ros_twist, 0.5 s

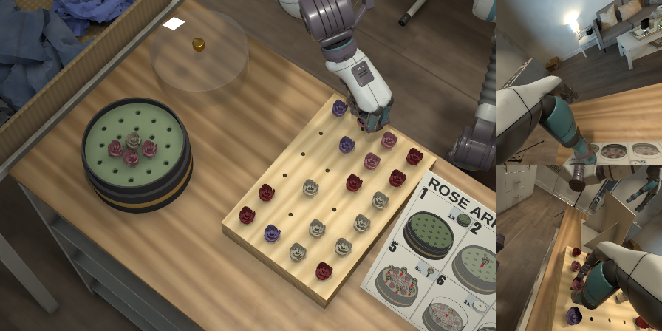R 414 -388 101, 2 0 -100, 61 79 1, 13, tips 22 34 153, 23 82 155, 9 54 90. L 831 -53 295, 0 0 -100, -100 0 0, 119, tips 21 13 152, 30 -130 154, 6 -130 154. Camera 1224 -335 1441, -43 -16 -89, -30 95 -3

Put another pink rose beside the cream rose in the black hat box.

right_twist: {linear: {x: 0.034, y: -0.089, z: 0.169}, angular: {x: 0.01, y: 0.01, z: -0.37}}
right_gripper: {position: 0.000}
right_thumb: {thumb_x: 0.000, thumb_y: 0.004, thumb_z: -0.001}
right_index: {index_x: -0.001, index_y: -0.003, index_z: 0.000}
right_middle: {middle_x: 0.000, middle_y: 0.001, middle_z: -0.010}
left_twist: {linear: {x: 0.000, y: 0.000, z: 0.000}, angular: {x: 0.00, y: 0.00, z: 0.00}}
left_gripper: {position: 0.119}
left_thumb: {thumb_x: 0.000, thumb_y: 0.000, thumb_z: 0.000}
left_index: {index_x: 0.000, index_y: 0.000, index_z: 0.000}
left_middle: {middle_x: 0.000, middle_y: 0.000, middle_z: 0.000}
